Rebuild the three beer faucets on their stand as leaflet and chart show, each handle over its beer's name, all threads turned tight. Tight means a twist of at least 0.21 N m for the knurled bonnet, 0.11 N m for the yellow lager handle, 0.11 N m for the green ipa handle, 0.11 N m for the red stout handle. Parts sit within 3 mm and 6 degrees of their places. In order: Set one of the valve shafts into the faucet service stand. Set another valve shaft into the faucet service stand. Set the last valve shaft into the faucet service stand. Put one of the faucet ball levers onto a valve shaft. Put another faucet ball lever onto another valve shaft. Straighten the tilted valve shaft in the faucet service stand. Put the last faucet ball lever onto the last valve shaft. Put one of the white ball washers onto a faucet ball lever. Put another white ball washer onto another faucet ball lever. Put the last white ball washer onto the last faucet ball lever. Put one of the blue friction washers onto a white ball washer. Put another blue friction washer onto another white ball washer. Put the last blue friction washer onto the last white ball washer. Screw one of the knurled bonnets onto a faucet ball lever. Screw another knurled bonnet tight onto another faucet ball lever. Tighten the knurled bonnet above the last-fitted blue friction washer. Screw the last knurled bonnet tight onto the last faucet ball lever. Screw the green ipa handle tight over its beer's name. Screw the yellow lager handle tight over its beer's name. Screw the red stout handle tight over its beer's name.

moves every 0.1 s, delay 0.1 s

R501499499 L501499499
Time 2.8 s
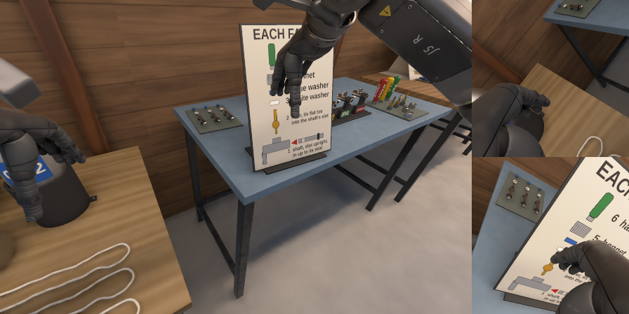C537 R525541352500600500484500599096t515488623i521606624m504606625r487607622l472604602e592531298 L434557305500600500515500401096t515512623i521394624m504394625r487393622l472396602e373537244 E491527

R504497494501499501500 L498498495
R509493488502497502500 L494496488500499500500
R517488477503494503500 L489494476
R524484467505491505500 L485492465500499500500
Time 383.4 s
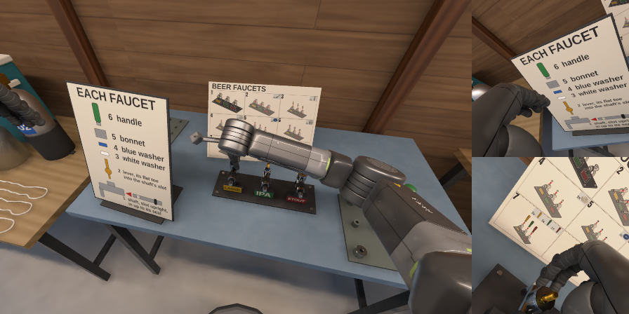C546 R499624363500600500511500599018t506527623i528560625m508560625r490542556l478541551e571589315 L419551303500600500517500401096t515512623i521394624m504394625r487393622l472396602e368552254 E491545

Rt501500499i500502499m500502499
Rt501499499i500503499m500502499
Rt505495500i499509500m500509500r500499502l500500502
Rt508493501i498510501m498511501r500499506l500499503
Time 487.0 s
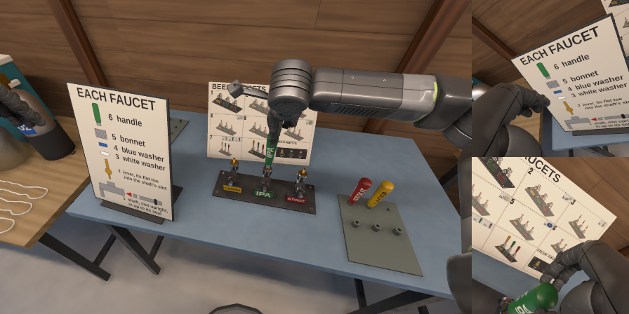C546 R525591357500600500526500597024t515528624i524567626m506566625r490543556l478542551e596544312 L419551303500600500517500401096t515512623i521394624m504394625r487393622l472396602e368552253 E491545

Rt504521493
Rm500491497
hold
hold
Rt504523492i498486496m500490496
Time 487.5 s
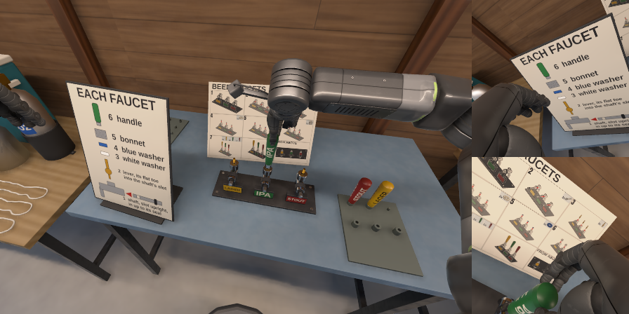C546 R525591357500600500526500597024t515527624i524567625m506566625r490543556l478542551e596544312 L419551303500600500517500401096t515512623i521394624m504394625r487393622l472396602e368552253 E491545

hold
hold
hold
hold
Rt504524492
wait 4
R500500499500497500500t503516496i498491498m500493498
R500500499500490500500t501504499i500498499m500498499
R500500499500474500500t500499500i500501500m500501500
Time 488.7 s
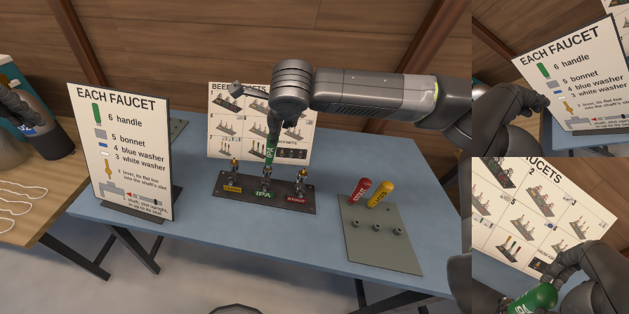C546 R525591357500600500523500597025t515527624i524568626m506566625r490543556l478542551e596544312 L419551303500600500517500401096t515512623i521394624m504394625r487393622l472396602e368552253 E491545

R499501499500457500500t500499500i500501500m500501500e529505480
R500500499500448500500t500498500i500502500m500502500
R501499499500446501500t500498500i500502500m500502500
R501498500500449501500
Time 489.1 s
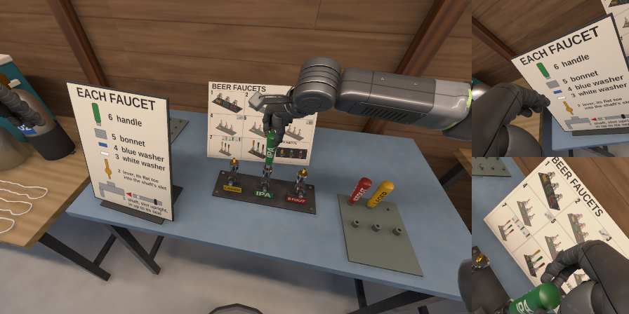C546 R525592356501600499467501595030t515524624i524570626m506569625r490543556l478542551e605546306 L419551303500600500517500401096t515512623i521394624m504394625r487393622l472396602e368552253 E491545

R501498501501451501500
R500498501501452501500
R500498500500453501500t500499500
R500499500500452500500r500499502l500500503
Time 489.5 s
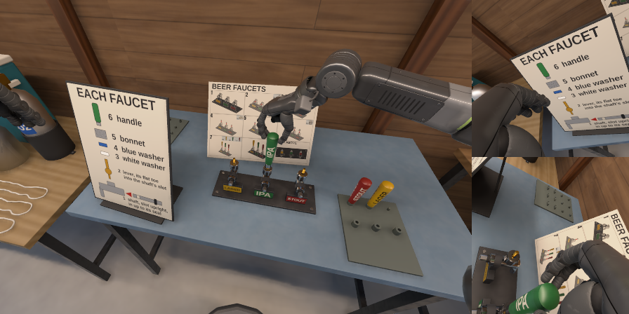C546 R525591357500600500416501554032t515524624i524571626m506570625r490543556l478542551e610550302 L419551303500600500517500401096t515512623i521394624m504394625r487393622l472396602e368552253 E491545

R500499500500449500500r500498506l501498505e481509518
R500499500500447500500r500499504l501497504
R500499499500446501500r500497504l501498504
R500498499500457501500t500504500i500494500m500496500r500499506l500499504e469502521
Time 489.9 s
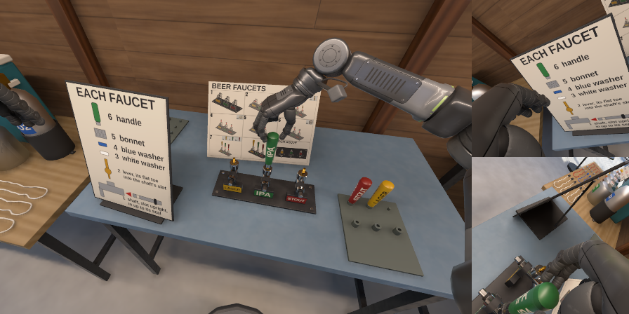C546 R525591357501600500401501488033t515523624i524571626m506570625r490541561l479539556e603553308 L419550303500600500517500401096t515512623i521394624m504394625r487393622l472396602e368552253 E491545

R500499498500479500500
R501499498500507499500t500504500m500496500
R502500498500532499500t501506499i499496499m500498499
R503500499500547500500t503524492i498489496m499491496r500500497l501501498e533495478
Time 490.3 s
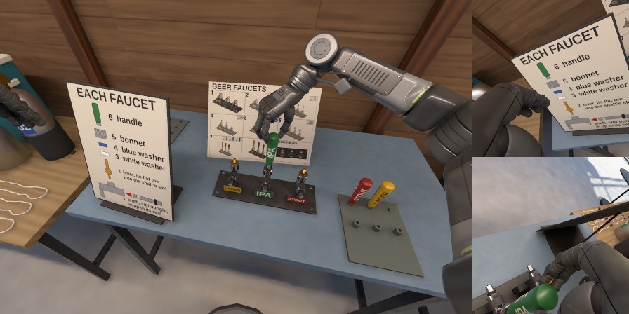C546 R525591357500600499405500470027t514524624i524567626m506567625r490540566l478539559e597554312 L419551303500600500517500401096t515512623i521394624m504394625r487393622l472396602e368552253 E491545

R502499499501553500500t506538484i497481493m499483492
R501499498501553500500t506540482i497478492m499482492r500500497l501501497
R500499498501551500500t506540481i497476491m500480491r500500497
R499499498500549501500t506538482r500500497l500500498
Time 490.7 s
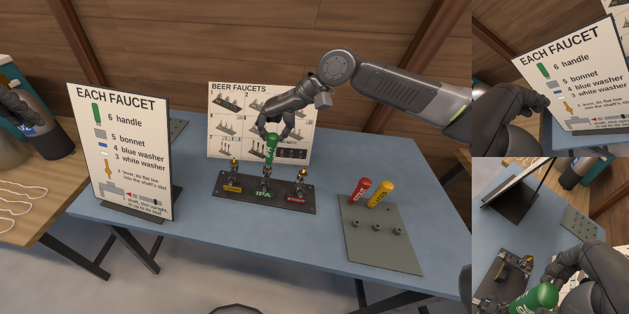C546 R525591357501600499408501539023t514528623i524567625m506566624r490540563l479540556e608551304 L419551303500600500517500401096t515512623i521394624m504394625r487393622l472396602e368552253 E491545

R499499498500548501500t506535485i497479493m499482493r500500497l500500498
R500499498501547500500t506529489i497483495m498486495r500500497l500500498
R500500498501549500500t506523493i497487496m499489496l500501498
R499500498501552500500t505518495i498489497m500492497r500501497l500501498
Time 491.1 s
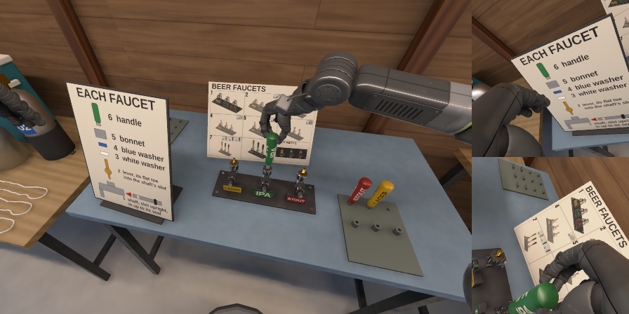C546 R525591357500600499450501586024t513528624i525567626m506566625r491540559l479540554e610548302 L419551303500600500517500401096t515512623i521394624m504394625r487393622l472396602e368552253 E491545

R499500498500554500500t505514496i498490497m500494498l500501498
R499500498500554499500t503511497i498492498m500495498e463489526
R499499498501535499500t501505499i499497499m500498499r500500501l501500500
R499499498501511499500t500501500i500501500m500499500l500499501
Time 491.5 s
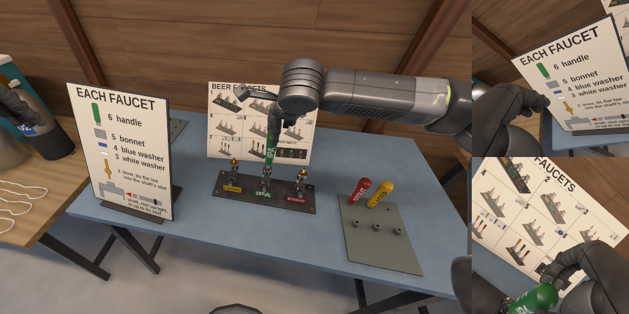C546 R525591356499600499518501598025t513527624i524567626m506567625r491541557l478541552e600545310 L419551303500600500517500401096t515512623i521394624m504394625r487393622l472396602e368552253 E491545

R500499499500486500500t502499500m500501500r500499501
R501499499500470500500t502499500i500502500m500501500l500500501
R501499499500461500500t502498500i500502500m500502500
R501499499500459500500t501497500i500503500m500503500e525504481
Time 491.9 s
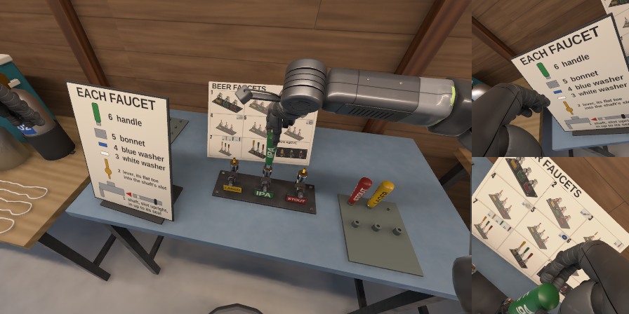C546 R525591356500600500496500600029t514525624i524569626m506569625r491540558l478541553e601545309 L419550303500600500517500401096t515512623i521394624m504394625r487393622l472396602e368552253 E491545

R501499500500459500500t500497500
R500498500501461501500t501501501i499497500m500499500r499500507l500498507
R500499500501475501500t501504500i499493499m500496500r499500508
R501499500500494501500t501505500m500495500
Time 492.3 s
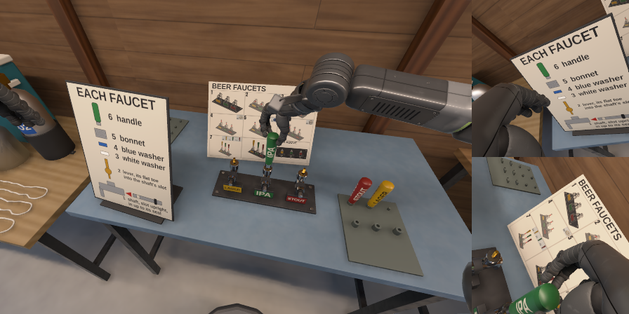C546 R524591357500600500445500584032t514523624i524569626m506570625r490540562l479539557e609547303 L419550303500600500517500401096t515512623i521394624m504394625r487393622l472396602e368552253 E491545

R501499499500516500500t500505500i500499500m500495500
R500500498500531500500t501514497i499494499m500495498r500501499l501500499
R500500498500539500500t503530489i498485495m499488494r500500497l501500497
R500499498500541500500t507539482i497478492m499482491e478490517
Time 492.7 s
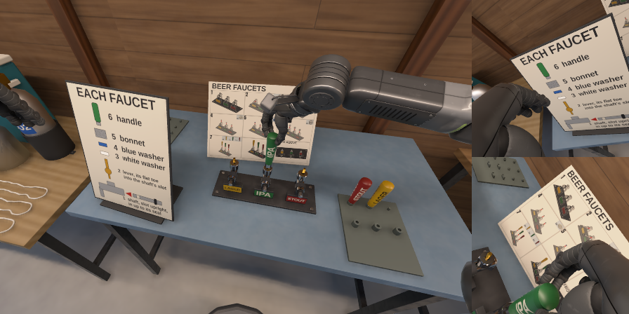C546 R525591357499600500467500594026t512527624i524567626m506568625r490540565l479539559e608547304 L419550303500600500517500401096t515512623i521394624m504394625r487393622l472396602e368552253 E491545

R501499499500542500500t509535485i497480493m499482492r500500497l501500497
R501499499501541499500t511534486i496479493m500482493r500500497
R501498499501529499500t512530488i496482494m500483493r500500497l501501497
R501498499500514499500t513527490i497484495m500487495r500500497
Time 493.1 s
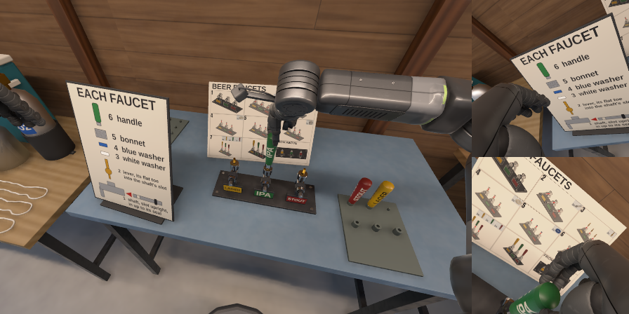C546 R525592356499600500520500598022t508529623i525566625m506567625r490540561l479539556e599545311 L419551303500600500517500401096t515512623i521394624m504394625r487393622l472396602e368552253 E491545

Rt515521493i497487496m500489496r500501497l500500498
Rt516516495i497490497m500492497r500501497l500500498
Rt515513497i497491498m500494498
Rt513512497r500501498l500501498
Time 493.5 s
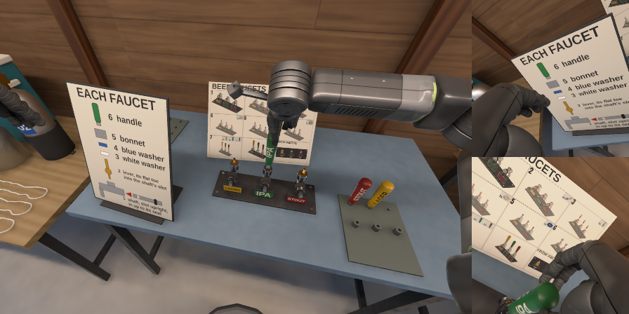C546 R525592356500600500526500597024t513528624i525566625m506567625r490541558l479540553e596544312 L419551303500600500517500401096t515512623i521394624m504394625r487393622l472396602e368552253 E491545

R501499499t507514496i497489497m500493498
Rt506516495m500492497r500501499l500501499
Rt506522493i497486495m500489496r500502499l500501500
Rt506525492i497484495m500488496
Rt506528490i497483494m500486495l500501500
Rt506529489i497483494
Rt506528490
Rt506526491i496484495m499488495
Rt505525492i496485496
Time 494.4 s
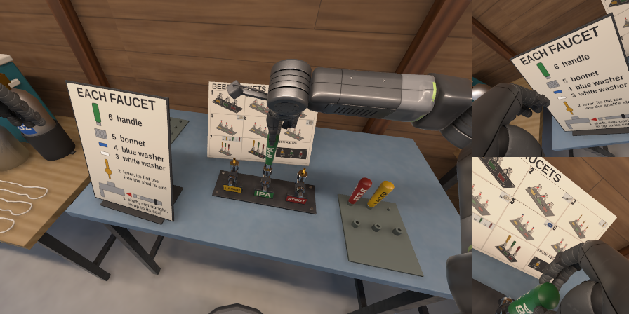C546 R525591356500600500526500597024t516528624i525566625m506567625r490543556l478542551e596544312 L419551303500600500517500401096t515512623i521394624m504394625r487393622l472396602e368552253 E491545

Rt505523493i497486496m500489496
Rt505521494i498487496m500490497
Rt505518495i498488496m500492497
Rt505517495i497489496
Rt505515496i497490497m500493498
hold
Rt505519494i498487496m500491496
Rt505520494
hold
Rt505522493i497486495m500490496
Rt505523492i497485495m500489496
Rt505524492
Rt505525492
R501499499500498500500t502513497i498492498m500494498
R501499499500495500500t500499500i500499500m500499500
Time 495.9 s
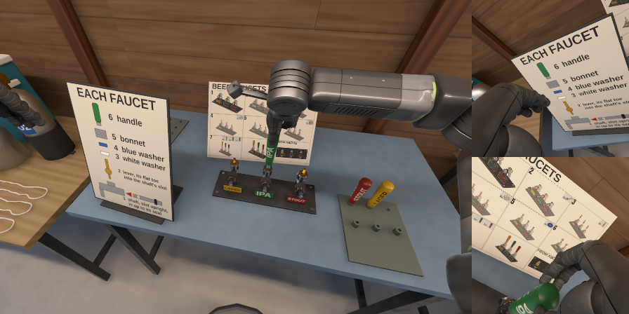C546 R525591356500600500526500597024t516528624i525566625m506567625r490543556l478542551e596544312 L419551303500600500517500401096t515512623i521394624m504394625r487393622l472396602e368552253 E491545

R501499499500484500500i500501500m500501500
R501500499500470500500t500499500i500502500m500502500e523502485
R501500499500459501500t500498500i500502500m500502500
R501499499500455501500i500502500m500502500
